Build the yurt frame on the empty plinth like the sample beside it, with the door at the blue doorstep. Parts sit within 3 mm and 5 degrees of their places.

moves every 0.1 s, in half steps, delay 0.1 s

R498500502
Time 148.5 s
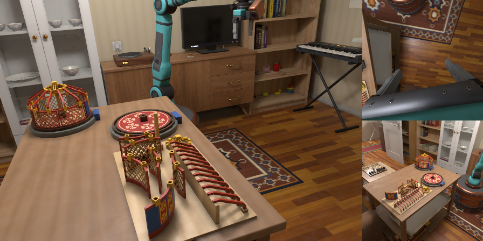C524 R575549607500600500575500566110

B503502497
B509508491
B519517482
R502504500 B529525473
B537531465
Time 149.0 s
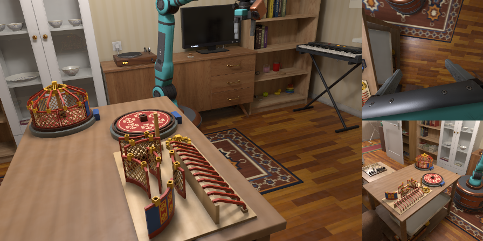C524 R578549599500600500578500563110

B543535459
B547538455
B550540453
B550541453
B548540454
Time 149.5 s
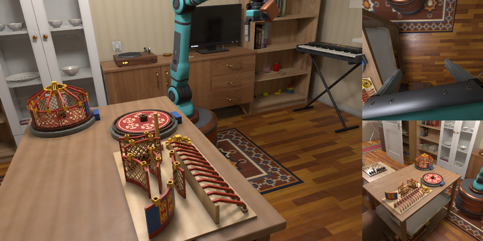C524 R587549572500600500587500549110

B545537457
B540532462
B532526469
B523520477
B514512486
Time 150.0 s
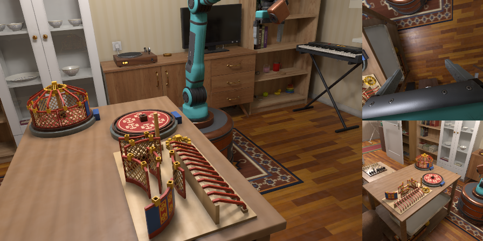C524 R590549551500600500593500537110

B506505494
B504503496
B508506492
B516510486
B523514480
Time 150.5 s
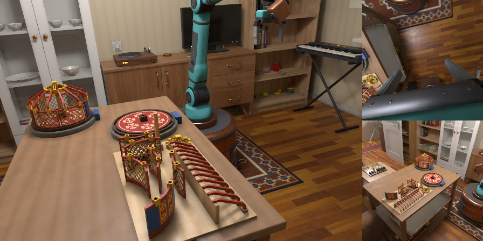C524 R590549545500600500594500534110

B529517474
B534520469
B539523464
B543526460
B548529456
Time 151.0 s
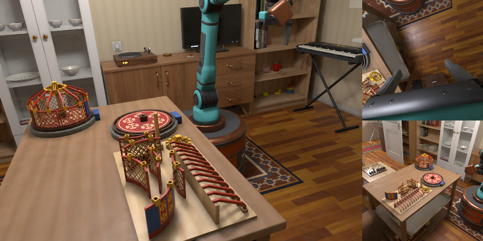C524 R587549522500600500597500522110

B552531452
B556533449
B558534447
B561535445
B562535443
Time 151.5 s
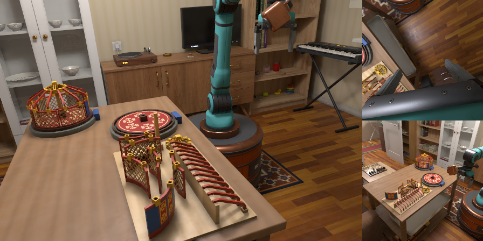C524 R576549488500600500600500503110

B563536443
B563536443
B563537443
B562535443
B560535445
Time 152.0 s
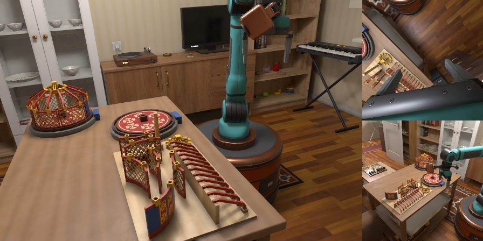C524 R557549453500600500598500482110

B558534448
B555532450
B551529452
B547527457
B542525462
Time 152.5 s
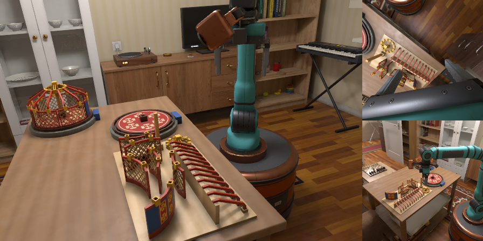C524 R536549428500600500593500464110

B537523466
B532519470
B527516475
B521513481
B514509486
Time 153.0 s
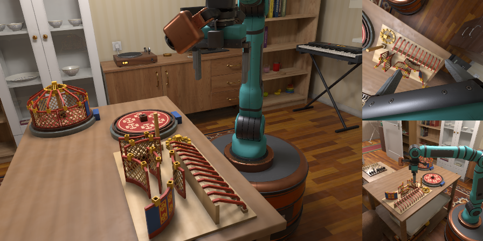C524 R520549414500600500589500455110

B508505492
hold
hold
hold
hold
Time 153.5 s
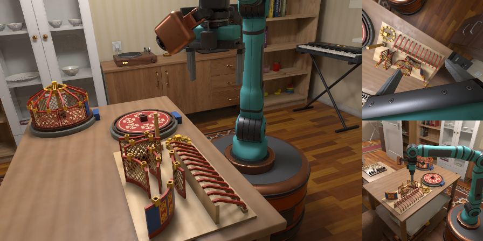C524 R518549413500600500588500453110

R492500493500500500460
R483502481500500500460
R459510451500500500460
R435522423500500500460
R421548404500500500460
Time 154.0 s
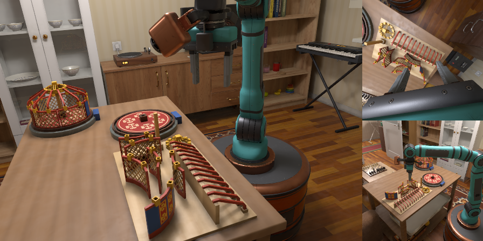C524 R512550405500600500588500453047

R417574400500498500479
R421596404
R426608411
R430616415498500500500
R434620419
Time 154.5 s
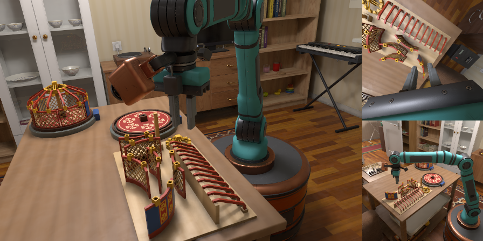C524 R495571383500600501589500454026

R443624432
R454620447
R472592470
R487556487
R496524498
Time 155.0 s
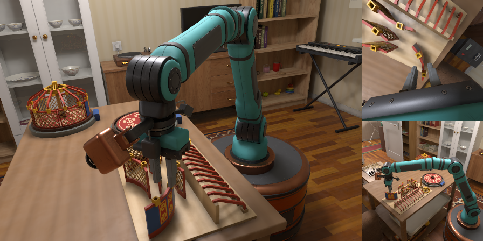C524 R486595371500600501589500454026

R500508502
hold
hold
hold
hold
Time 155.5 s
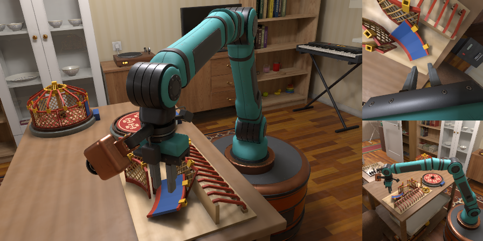C524 R486596371500600500589500454026

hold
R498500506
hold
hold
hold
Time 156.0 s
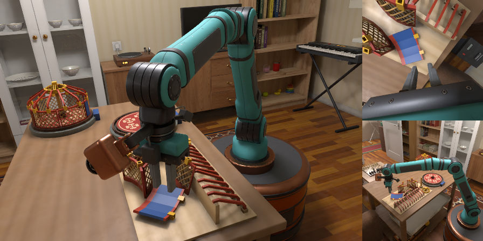C524 R486596371500600500589500454026

hold
R495484514500502500495
R490472531500508500500
R477470571500518500500
R464482608500530500500
R452492639500538500500
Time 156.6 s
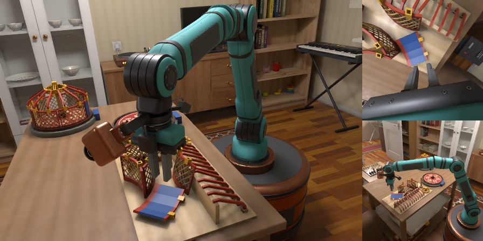C524 R482592382500600500584500446021

R449498655500542500500
R447500661500544500500
R444500662500544500500
R444500662500544500500
R447500657502542500500
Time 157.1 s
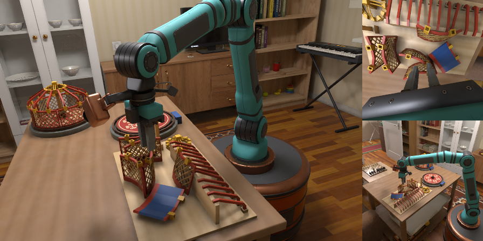C524 R470591417501600499561499421021

R457500631502536500500
R467502598502526502500
R480510557502516502500
R490516527
hold
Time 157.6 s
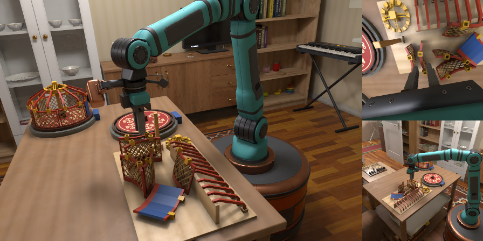C524 R464593436500600500544500410021

R498508504
hold
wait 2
R498510502
R498522502
R498534502498498498500
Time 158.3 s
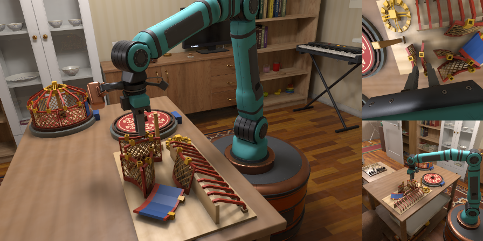C524 R463594437500600500544500410021

R500538502
R500538502
R500534502500500500500
R500528502
R498520504
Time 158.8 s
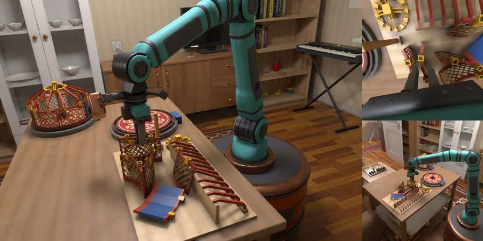C524 R463602436500600500545500411021

R498512504
hold
R500502502
R500500502500500500479
hold
